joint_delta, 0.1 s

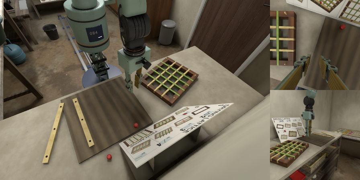R joints 0 46 113 2 21 -13, 736 6 104, 0 1 -100, 18 -98 -1, 36. Torso joints 221. Camera 1128 -228 680, -51 32 -80, 49 87 3

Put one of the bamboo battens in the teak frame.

R543502494481505490500
